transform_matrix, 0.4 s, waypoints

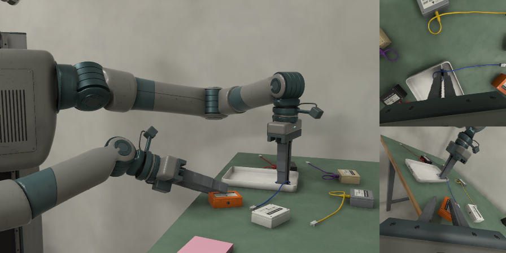R 368 474 31, 17 91 -37, 93 -2 38, 41. L 362 685 19, 0 0 -100, 48 -88 -1, 8. Camera 1159 -20 323, -88 46 -15, 46 89 1
right matrix: -0.337 0.926 0.169 0.368 0.403 -0.020 0.915 0.474 0.851 0.377 -0.367 0.031; gripper: 0.041
left matrix: 0.878 0.478 -0.005 0.362 0.478 -0.878 0.005 0.685 -0.002 -0.006 -1.000 0.019; gripper: 0.008

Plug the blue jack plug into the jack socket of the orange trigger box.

right matrix: -0.298 0.942 0.156 0.369 0.448 -0.006 0.894 0.473 0.842 0.337 -0.421 0.011; gripper: 0.039
left matrix: 0.752 0.659 -0.004 0.368 0.659 -0.752 0.001 0.662 -0.002 -0.003 -1.000 0.058; gripper: 0.000
